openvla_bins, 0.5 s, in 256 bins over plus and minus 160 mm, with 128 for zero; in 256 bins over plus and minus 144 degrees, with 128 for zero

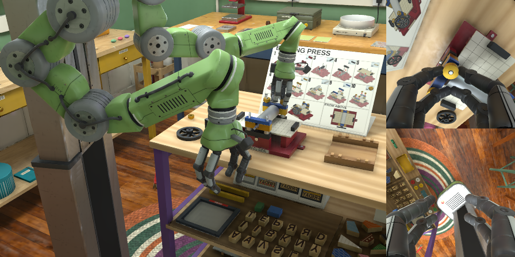R 67 115 953, 4 90 43, -81 28 -52, 48, tips 18 -32 146, 18 32 147, -18 32 146, -18 -32 147. L 308 -101 1520, -8 90 44, -1 44 -90, 19, tips 19 18 146, 18 -18 147, -18 -5 142, -18 6 142. Base. Camera 715, -4 -90 -43

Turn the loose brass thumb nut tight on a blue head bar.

128 128 128 128 128 128 97 128 128 128 128 128 128 128 128 128 128 128 128 132 132 119 126 90 110 68 128 137 129 128 118 129 128 116 131 128 140 131 128 128 128
